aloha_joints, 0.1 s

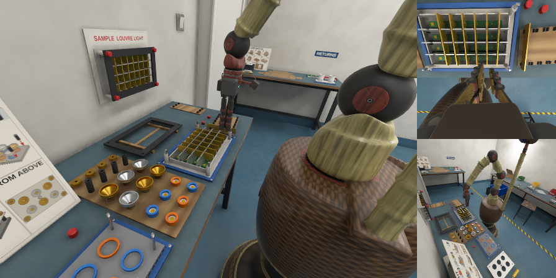R joints 13 -8 40 116 2 33 -26, 401 -78 104, 0 2 -100, 20 -98 -2, 13. Torso joints 136. Base. Camera 149 530 412, 41 -76 -50, -86 -50 7
[0.223, -0.148, 0.693, 2.025, 0.035, 0.574, -0.451, 0.10, 0.136, 0.000, 0.000, 0.000]

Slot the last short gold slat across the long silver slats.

[0.343, -0.110, 0.687, 1.981, 0.013, 0.583, -0.570, 0.10, 0.136, 0.000, 0.000, 0.000]
